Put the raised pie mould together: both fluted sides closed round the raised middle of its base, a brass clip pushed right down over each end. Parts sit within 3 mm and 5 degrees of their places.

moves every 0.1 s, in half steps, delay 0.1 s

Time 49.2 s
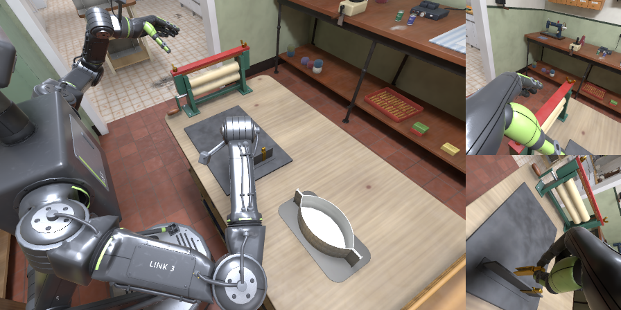C549 R495635378527594521449495586000t515537624i516556626m506544566r490542560l479540554e496613276 L439584462575567502489516402096t515512623i521394624m504394625r487393622l472396602e349608460

R509484486500506500500
R522474474500516500500
R536476456502526498500
R548486445502532498500
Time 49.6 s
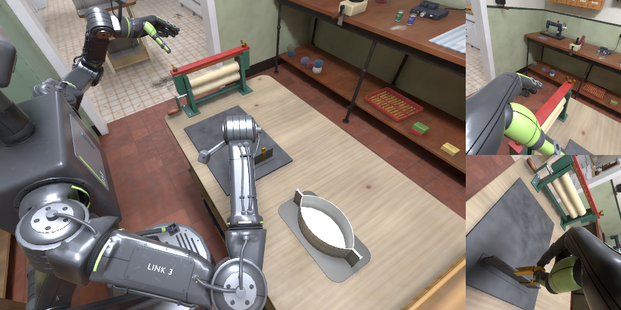C549 R499632373530594518459495591000t515537624i516556626m506544566r490542560l479540554e495611271 L439584462575567502489516402096t515512623i521394624m504394625r487393622l472396602e349608460

R554494438500534500500
R553498439500536500500
R555498440500536500500
R555496442500536500500
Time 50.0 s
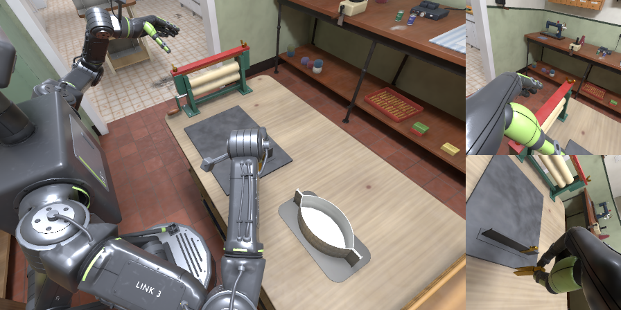C549 R514631358534594509488495599000t515537624i516556626m506544566r490542560l479540554e492609260 L439584462575567502489516402096t515512623i521394624m504394625r487393622l472396602e349608460

R553496439500536500500e483484456
R553498439500536498500e482484458
R555498442500536498500e484488466
R555498442500536500500e484490466
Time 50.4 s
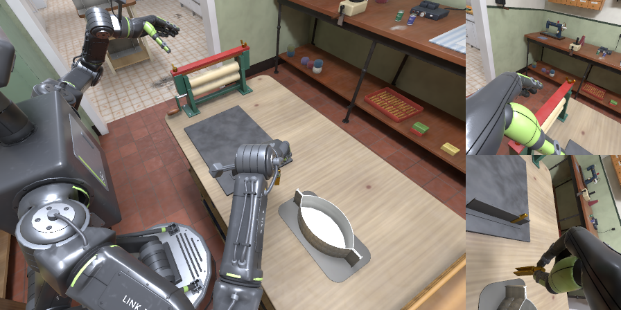C549 R524631346535594501512494599000t515537624i516556626m506544566r490542560l479540554e488606251 L439584462575567502489516402096t515512623i521394624m504394625r487393622l472396602e349608460

R555496440502536500500
R553498439500536498500
R555498440500536498500
R555496442500536498500
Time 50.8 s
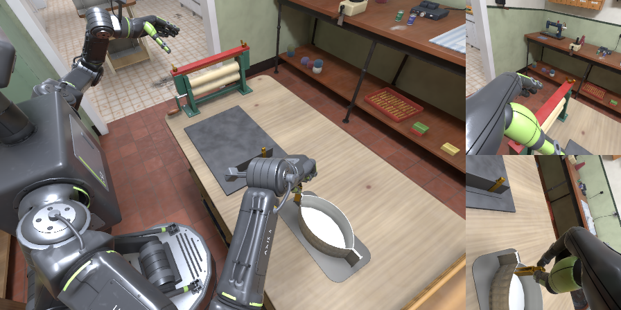C549 R537631333534594492538494592000t515537624i516556626m506544566r490542560l479540554e485605245 L439584462575567502489516402096t515512623i521394624m504394625r487393622l472396602e349608460

R555496440500536498500
R555496440500536498500
R555498440500536500500
R555498442500536500500
